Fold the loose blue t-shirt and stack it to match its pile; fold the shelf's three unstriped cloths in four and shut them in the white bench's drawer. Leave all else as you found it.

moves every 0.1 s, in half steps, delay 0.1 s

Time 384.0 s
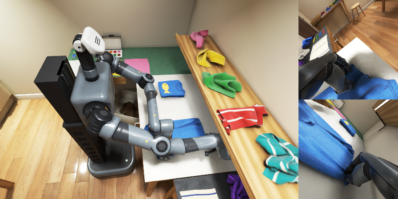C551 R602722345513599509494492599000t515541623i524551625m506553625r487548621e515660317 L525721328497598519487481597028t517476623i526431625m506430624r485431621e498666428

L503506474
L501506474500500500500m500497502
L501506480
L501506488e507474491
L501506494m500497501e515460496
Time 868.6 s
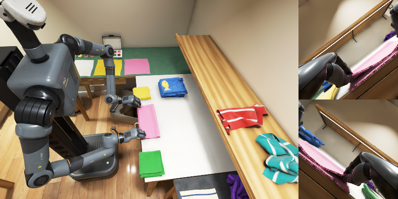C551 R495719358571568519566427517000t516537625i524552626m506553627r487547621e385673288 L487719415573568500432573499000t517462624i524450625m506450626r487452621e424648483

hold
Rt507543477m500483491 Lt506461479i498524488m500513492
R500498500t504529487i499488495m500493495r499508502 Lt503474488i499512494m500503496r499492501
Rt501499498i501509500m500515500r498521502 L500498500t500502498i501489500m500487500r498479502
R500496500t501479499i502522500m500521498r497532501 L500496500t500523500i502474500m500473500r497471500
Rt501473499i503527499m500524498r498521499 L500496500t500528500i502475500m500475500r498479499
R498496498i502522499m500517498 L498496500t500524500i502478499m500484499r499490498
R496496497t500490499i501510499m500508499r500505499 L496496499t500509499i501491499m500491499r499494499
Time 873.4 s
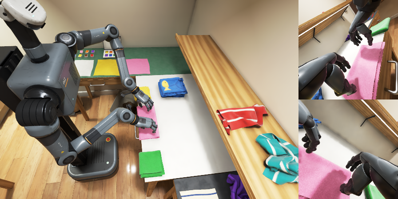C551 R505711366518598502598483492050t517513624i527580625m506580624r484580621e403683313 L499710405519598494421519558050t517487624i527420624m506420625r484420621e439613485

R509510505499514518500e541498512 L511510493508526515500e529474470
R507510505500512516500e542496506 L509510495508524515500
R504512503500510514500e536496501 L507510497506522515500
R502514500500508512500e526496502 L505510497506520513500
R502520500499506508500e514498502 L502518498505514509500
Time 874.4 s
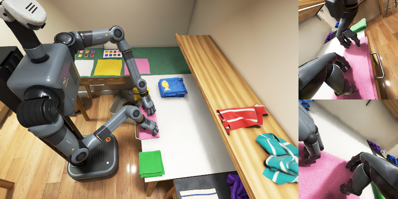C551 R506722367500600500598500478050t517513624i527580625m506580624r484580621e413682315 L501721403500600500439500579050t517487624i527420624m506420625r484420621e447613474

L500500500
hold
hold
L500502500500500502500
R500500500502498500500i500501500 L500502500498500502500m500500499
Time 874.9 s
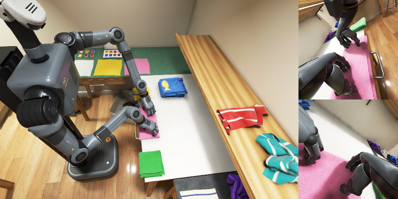C551 R506722367500600500598500478050t517513624i527580625m506580624r484580621e413682315 L501721403500600500439500579050t517487624i527420624m506420625r484420621e447613474

R500502500 L500502500
L500502500
hold
R500502500 L500502500
Rm500500501 L500504500
R500504500 Li500501501m500500501
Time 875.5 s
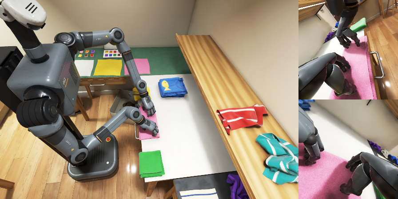C551 R506722367500600501598500479050t517514624i527580625m506580624r484580621e413682314 L501722403500600499439500579050t517487624i527420624m506420624r484420621e446615475

hold
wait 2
R504502501 L502502500
R518502503500496500500 L512502502500494500500m500499500
R534504505500490500500 L522504503502488500500t500500499
R544504506500486500500i500499500m500500499 L530504504502486500500i500499499
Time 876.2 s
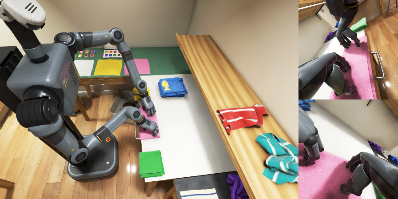C551 R508722368500600500598500481050t517513624i527580625m506580625r484580621e416682315 L503722403500600499437500577050t517487624i526421625m506420625r484420621e447614473

R548502507500484500500 L534502503500484500500
R550504507500484500500 L534504503500482500500
R551504507500484500500i500501500m500501500 L532504503502480500500
R551502509500482500500m500502501 L530502502502480500500
R551504509500480500500i500502500 L528502502500478500500t500499500
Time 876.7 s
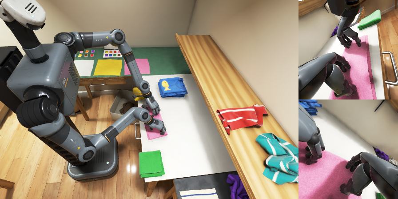C551 R521722370500600500600500496049t517513624i526579625m506579624r484580621e427679316 L511722404499600500425500566050t517487623i527420624m506420624r484420621e450613469

R547504509500480500500 L522504499500476500500t500499501
R543502510500478500500 L516504498502476498500
R537504509500476500500 L508502497502476498500i500499501
R531504508500476500500t500501500 L503504496500474500500
R527502510500476500500 L499504494500474500500
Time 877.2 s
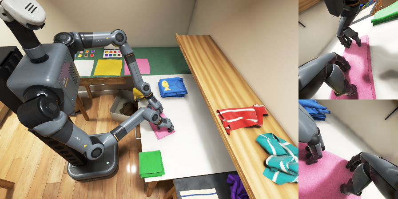C551 R533722372500600499598500518050t517513624i527580625m506580625r484580621e437674316 L515722404500600500412500547050t517487624i527420625m506420624r484420621e452612465

R524504514500474500500m500502500 L493504493502474500500i500499500
R520504513502472500500 L489504490502472500500
R518502515502470500500 L486504488500472500500
R514502516500470500500 L484504488500472502500
R510504516500470500500 L480504487500472502500
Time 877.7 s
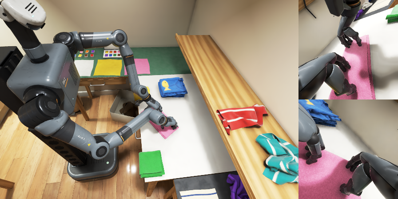C551 R539722376500600500590500543050t517513624i527580625m506581624r484580621e444669315 L513722401500600500403500523050t517486624i527419625m506419625r484420621e454610461

R500502516502472500500 L472504486500472500500
R490502515502472500500i500501501m500501501 L464504483502472500500
R480502515500470500500t500501500 L454504481502472502500
R472502514500470500500m500500501 L446504480500472502500i500501500
R467504516500472500500m500499500 L447504478500472500500t500501500m500501501
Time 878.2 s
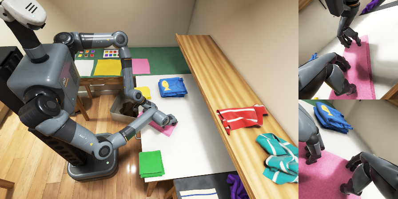C551 R537722380501600500575500566050t517514624i527581625m506582625r484580621e446667312 L504722397500600500400500496050t517486624i527419625m506419625r484420621e455612459

R468504514500472502500 L454504479500474500500
R476504515500472502500 L468504483500474502500m500502500
R483504518500474502500i500499499m500499500 L482504485500474502500t501502500i500501500
R491504519500474502500 L492504485500476502500
R497504518500474502500t501499500 L498504486500476502500i500501500
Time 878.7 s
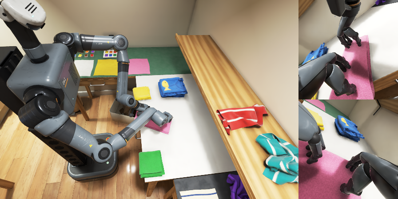C551 R531722384501600500556500583049t516514624i527580625m506580625r484580621e448665310 L496722393500600500404500471050t517486624i527420625m506420625r484420621e456617454

R504504517500476502500 L502504488500476502500m500501500
R505502519500476502500 L504504488500478500500
R509502520500478500500i500501500m500501500 L506502487500480500500
R511504520500480500500 L508504489500480502500
R514504518500482502500 L512504490500482502500
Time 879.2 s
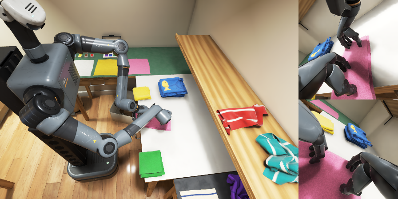C551 R532722389501600500536500593049t517513624i527579624m506579625r484580621e455660316 L497722390500600500413500451050t517487624i526421625m506420625r484420621e456621449

R514502516500482502500 L514502490500484500500i500499499
R516502514500484500500t499501500m500502500 L513504492500486500500t500499500
R516502512500486500500 L513504494500488500500
R509502507 L509502495500492500500
Ri500501500 Lm500499500
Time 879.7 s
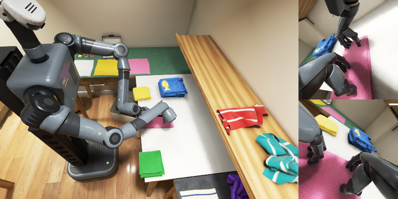C551 R536722393500600500521500598050t517513624i527580624m506580624r484580621e460655324 L500722388500600500420500439049t517487624i526421624m506421625r484420621e457624445

Li500499501
Li500498501m500498500
Ri500501501
hold
Re492510513
Ri500501500e487516518
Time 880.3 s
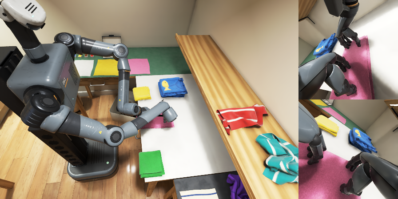C551 R536722393500600500521500598050t517514624i527580625m506580624r484580621e459655325 L500722388500600500421500439050t517487624i527420625m506420624r484420621e457624445

R500500498500502500500 L502498502t500499499
R501490496500508500500t500501500 L502488502500504500500
R501480492500512500500 L499478504500506498500
R501474492500514500500 L498472502500506498500t500500501i500501500
R499474492500516500500t500499500i500499500m500499500 L497470504502506498500t500501501i500501500
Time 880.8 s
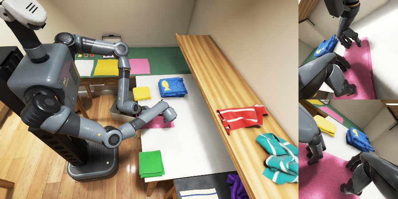C551 R536719391500600500529500596050t517514624i527581625m506581624r484580621e457658322 L500718388501600500419501442050t517486623i527419625m506419625r484420621e457621448

R499474492500516500500 L497474506502506498500e503476508
R497476490500518500500 L497478506501506496500m500501500
R498480488502520500500 L497482508501510494500
R498482488502520498500 L495486509501512492500
R496484487502520498500e478518487 L494486511501512490500
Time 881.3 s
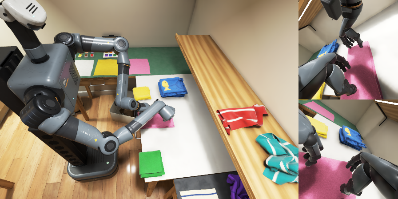C551 R536712389501600501545499589050t517513624i527580625m506580624r484580621e453662316 L499712390506600502414506449050t517487624i527420625m506420625r484420621e457616451

R494484485504520499500 L492486513501514490500
R492484483504520499500 L490488515501514492500
R493484481503522496500 L488490514501514492500
R489486480503522496500 L488490514501516490500
R487486480504524499500 L488490514502516488500
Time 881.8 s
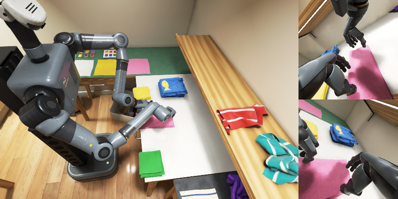C551 R534708384504600504563494578050t517513624i527580625m506580624r484580621e445667311 L497708394515599502409515461050t517487624i527420625m506420625r484420621e455612457

R485488480504524499500 L486490516501516490500
R483488479505524497500 L485492518501516490500e487504533
R481490479505526497500 L486494516500518488500e479518546
R478490481504526499500 L484496516500518488500e477522545
R478490483504526499500 L482498514501516490500e481518536
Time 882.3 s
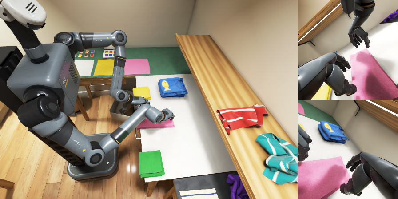C551 R529704378507599508579490560050t517513624i527580625m506580624r484580621e435673308 L493706398526596499406525477050t517487624i527420625m506420625r484420621e451614467

R476494486503526496500 L484500512502516488500e481518532
R473496488503526496500 L484500510498516486500e479520531
R471500490505522495500 L483504508498514484500e475534531
R467500493507518491500 L480506509499512482500e471542530
R458502494510512485500 L479506509497510481500e472540526
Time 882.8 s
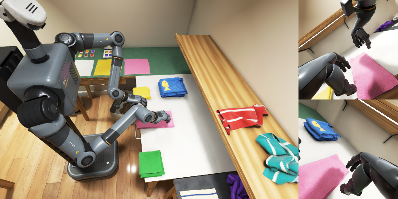C551 R522703375514598511590483540050t517513624i527580625m506580624r484580621e422679309 L489706401540592495408539490050t517487624i527420625m506420625r484420621e445621475

R447504492513506480500 L477506507495510481500e470540526
R435508489513504478500 L477508505497512481500e468540524
R429510488513504478500 L477510505497512481500e466538523
R427510490513502478500 L477512505497510481500e471534518
R424512491513502478500 L477512505496510483500e476528513
